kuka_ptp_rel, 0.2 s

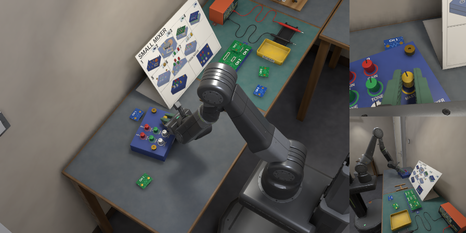R joints -15 43 111 36 -33 162, 579 11 87, 81 -11 -57, -14 -99 0, 16. Torso joints 450. Base. Camera -75 752 1652, 34 -41 -85, -83 -56 -6

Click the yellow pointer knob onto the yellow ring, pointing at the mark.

PTP_REL {A1 -0.14, A2 1.30, A3 -0.01, A4 -0.96, A5 -1.06, A6 1.30}
GRIP(0.0)
